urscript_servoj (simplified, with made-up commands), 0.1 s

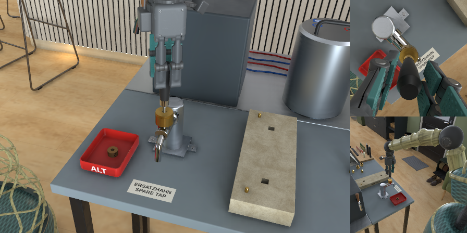R joints 158 -10 8 97 7 -60 162, 722 -60 246, 0 -1 -100, 43 -90 1, 36. Torso joints 432. Camera 858 -672 595, -15 80 -59, 98 20 3
servoj([2.7661, -0.1792, 0.1440, 1.6899, 0.1216, -1.0558, 2.8351])
rq_move(174)
set_torso([0.432])

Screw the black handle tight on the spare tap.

servoj([2.7445, -0.0731, 0.2469, 1.6899, -0.0412, -1.0478, 2.4891])
